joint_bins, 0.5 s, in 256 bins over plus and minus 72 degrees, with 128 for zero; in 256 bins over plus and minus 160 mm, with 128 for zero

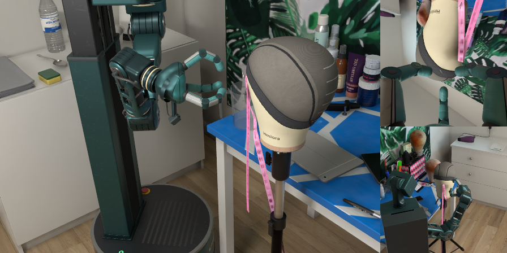R joints 82 53 103 54 -91 -96, 376 -444 380, 97 22 -5, -19 92 35, 49, tips 0 -33 137, 29 16 137, -28 16 138. Torso joints 487. Camera 480 -1400 833, -17 84 -51, 98 16 -6

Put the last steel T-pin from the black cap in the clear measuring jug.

129 135 119 132 128 121 85 128 128 128 128 128 128 128 128 128 128
